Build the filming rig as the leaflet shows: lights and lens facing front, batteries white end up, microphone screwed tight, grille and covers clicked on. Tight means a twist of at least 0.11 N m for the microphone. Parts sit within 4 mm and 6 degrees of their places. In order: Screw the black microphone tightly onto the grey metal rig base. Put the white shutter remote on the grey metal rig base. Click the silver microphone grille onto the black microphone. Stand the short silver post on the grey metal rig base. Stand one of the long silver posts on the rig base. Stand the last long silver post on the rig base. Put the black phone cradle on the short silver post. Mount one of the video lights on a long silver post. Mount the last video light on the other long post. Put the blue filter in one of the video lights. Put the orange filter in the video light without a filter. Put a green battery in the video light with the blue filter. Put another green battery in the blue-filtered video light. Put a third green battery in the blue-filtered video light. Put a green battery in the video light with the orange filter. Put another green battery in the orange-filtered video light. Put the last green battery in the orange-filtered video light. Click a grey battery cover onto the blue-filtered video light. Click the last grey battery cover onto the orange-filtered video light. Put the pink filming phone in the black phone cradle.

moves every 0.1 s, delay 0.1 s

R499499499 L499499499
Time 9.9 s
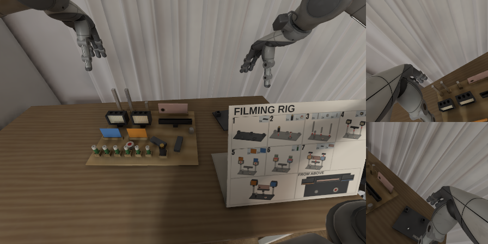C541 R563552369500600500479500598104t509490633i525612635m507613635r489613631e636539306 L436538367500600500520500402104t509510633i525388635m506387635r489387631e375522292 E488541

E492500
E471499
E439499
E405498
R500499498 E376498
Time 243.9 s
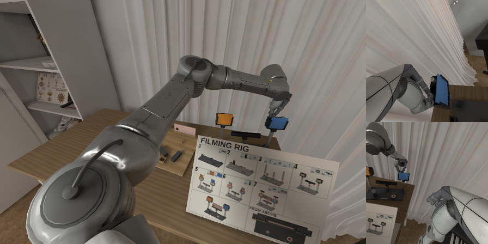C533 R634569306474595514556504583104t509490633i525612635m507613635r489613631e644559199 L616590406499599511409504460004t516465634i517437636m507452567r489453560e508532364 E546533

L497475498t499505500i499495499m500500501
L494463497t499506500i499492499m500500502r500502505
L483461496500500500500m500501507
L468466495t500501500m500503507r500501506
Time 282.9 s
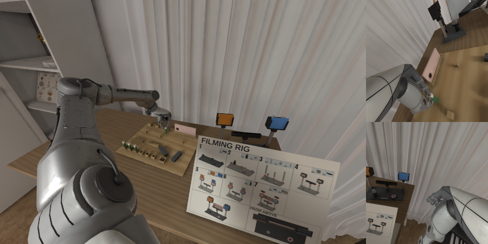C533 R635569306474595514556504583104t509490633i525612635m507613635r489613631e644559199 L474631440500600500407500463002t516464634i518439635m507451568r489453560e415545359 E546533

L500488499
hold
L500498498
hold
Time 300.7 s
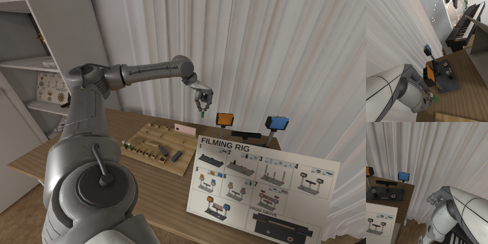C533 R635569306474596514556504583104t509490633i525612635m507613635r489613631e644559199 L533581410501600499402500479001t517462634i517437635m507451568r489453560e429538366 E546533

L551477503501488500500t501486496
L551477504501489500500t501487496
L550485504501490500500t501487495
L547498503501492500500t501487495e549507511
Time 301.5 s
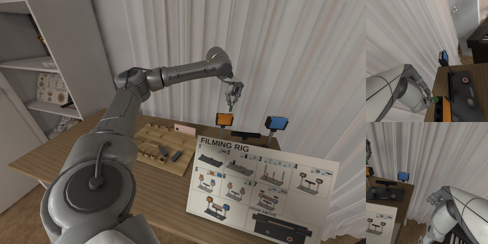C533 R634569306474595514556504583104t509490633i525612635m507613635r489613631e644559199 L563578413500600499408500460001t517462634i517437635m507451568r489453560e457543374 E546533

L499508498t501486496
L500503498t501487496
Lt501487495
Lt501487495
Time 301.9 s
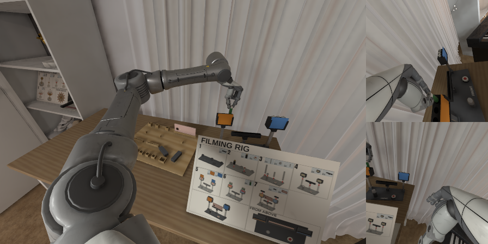C533 R635569306474595514556504583104t509490633i525612635m507613635r489613631e644559199 L564581414501600499408501460001t517462634i517437635m507451568r489453560e457545374 E546533

Lt501487496
L499500499t501487496
L499501500499500501500t501487496
L499502500t501486496
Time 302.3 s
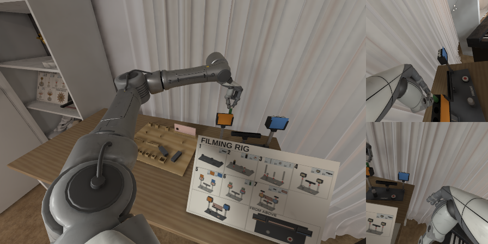C533 R635569306474595514556504583104t509490633i525612635m507613635r489613631e644559199 L563582414500600499408500460001t517462634i517437635m507451568r489453560e457545374 E546533

L500503499t501486496
L500504498t501486496
L499504498t501487495
L499505498t501487495
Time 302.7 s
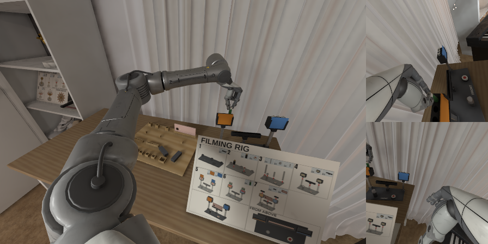C533 R635569306474595514556504583104t509490633i525612635m507613635r489613631e644559199 L563583414500600498408499460001t517462634i517437635m507451568r489453560e457545374 E546533

L500505498t501487495
L500504498t501487496
L500504498t501487496
L500504498t501487496
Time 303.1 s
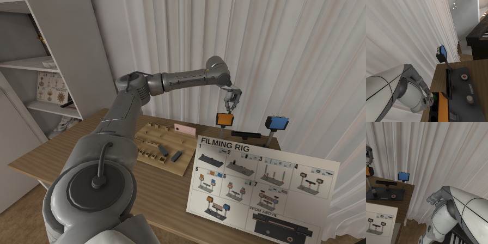C533 R634569306474595514556504583104t509490633i525612635m507613635r489613631e644559199 L563586414500600498408499460001t517462634i517437635m507451568r489453560e457546374 E546533

L500504498t501486496i502513496
L500504498t501486496
L500505498t501487496
L500505498t501487496
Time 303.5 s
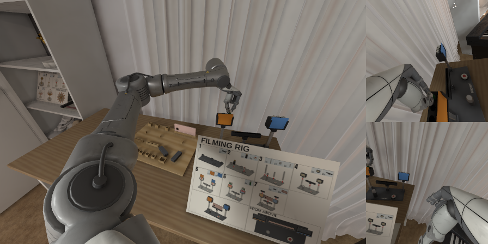C533 R635569306474595514556504583104t509490633i525612635m507613635r489613631e644559199 L563588414500600498408499460001t517461634i517437636m507451567r489453560e457548374 E546533

L499505498t501487496
L499504498t501487496
L500504498t501487496
L500503498t501487496
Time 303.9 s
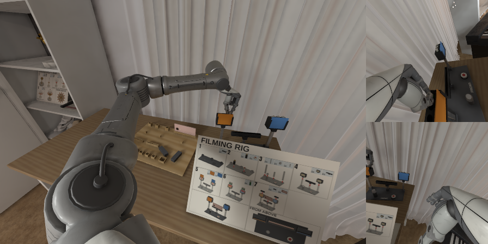C533 R635569306474595514556504583104t509490633i525612635m507613635r489613631e644559199 L563591414500600498408499460001t517461634i517437636m507451567r489453560e456549374 E546533

Lt501487496
Lt501487495
Lt501487495
Lt501487496
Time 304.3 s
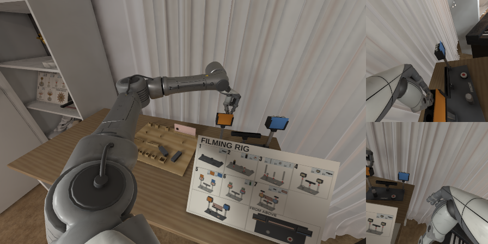C533 R635569306474595514556504583104t509490633i525612635m507613635r489613631e644559199 L563591414500600498408499460001t517461634i517437636m507451567r489453560e456549375 E546533

Lt500494498i501507498
L500498498t500500501i500501500
L500497498t500501500i500499500
L500495498
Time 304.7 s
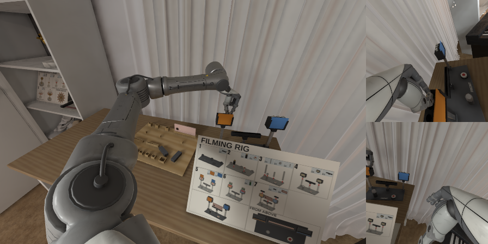C533 R635569306474595514556504583104t509490633i525612635m507613635r489613631e644559199 L563591414500600498408499460004t516463635i517436636m507451567r489453560e456549374 E546533

L500491498t500500499i500499499
L500485498t500501500i500499500
L494477498t499504500i499495500m500500501
L484470497500501500500t499506500i499494500m500500502r500502505
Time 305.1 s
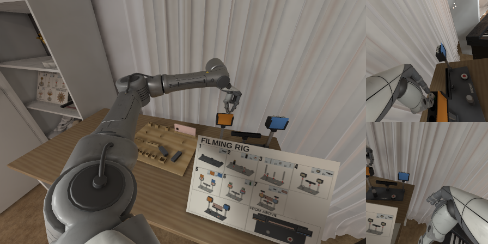C533 R634569306474595514556504583104t509490633i525612635m507613635r489613631e644559199 L562585414500600499408499460006t516465634i517433636m507451568r489453560e456546374 E546533

L470476496500503500500m500502507
L456491495499506500500m500501505r500501506e468492493
L448507494499509501500m500501507r500501506e461495490
L446515495498511501500m500500506e461497488
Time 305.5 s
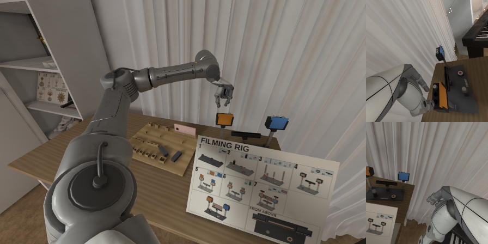C533 R634569306474595514556504583104t509490633i525612635m507613635r489613631e644559199 L547581413500600499406499467013t515469634i516428636m507453574r489455568e442542371 E546533

L447519494498511500500i500501500m500500506r500501503
L447520495498512500500m500500502
L447520494498513501500m500500501
L446519495498513501500r500500501
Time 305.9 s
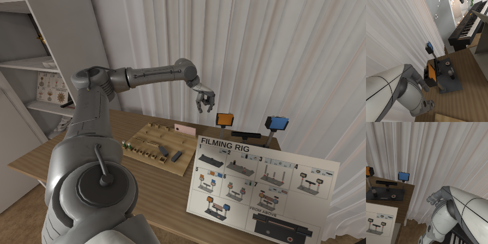C533 R635569306474595514556504583104t509490633i525612635m507613635r489613631e644559199 L525589411499600497401499484012t515470634i516429636m507453579r489456571e425539364 E546533

L446520495498513500500
L446520495498514500500
L447520494497515501500
L447519494497515501500
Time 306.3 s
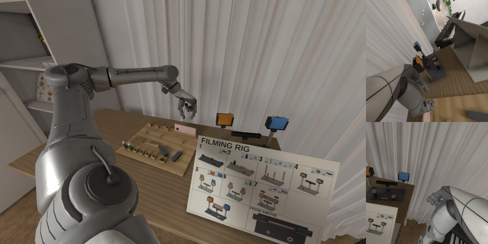C533 R635569306474595514556504583104t509490633i525612635m507613635r489613631e644559199 L503597410498600495400499504012t515470634i516429636m507453580r489456572e414535356 E546533

L447520495498515501500
L446520495498514501500
L446520494498514501500
L446520494498515501500
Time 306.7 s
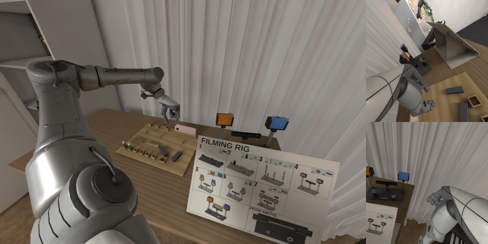C533 R635569306474595514556504583104t509490633i525612635m507613635r489613631e644559199 L484604408497600494402498521012t515470634i516429636m507453580r489456572e410533352 E546533

L447520494498515501500
L446520495498514501500
L446520494498513501500
L446520494498512501500
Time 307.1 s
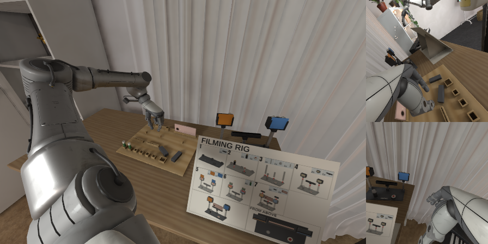C533 R635569306474595514556504583104t509490633i525612635m507613635r489613631e644559199 L459614406495600492410499543012t515470634i516429636m507453580r489456572e408531350 E546533

L446520494498512501500
L446520494498511501500
L449520494498510501500
L453519494499509501500
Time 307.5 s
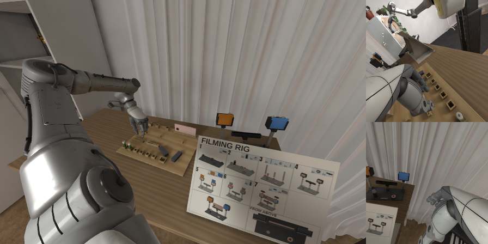C533 R635569306474595514556504583104t509490633i525612635m507613635r489613631e645559199 L438621405494599491417500556012t515470634i516429636m507453580r489456572e407533350 E546533

L463517495499507501500
L476515496
L487510497500502501500
L495505497
